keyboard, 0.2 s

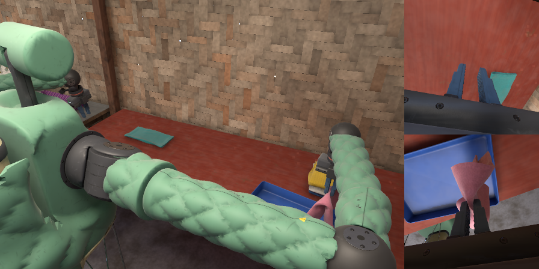R 427 655 781, 0 100 0, 81 0 -59, 9. L -604 673 1418, 11 98 18, 47 -21 86, 22. Base. Camera 1644, 0 49 87, 100 0 0

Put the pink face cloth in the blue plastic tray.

R> d13 f9 s10 x3
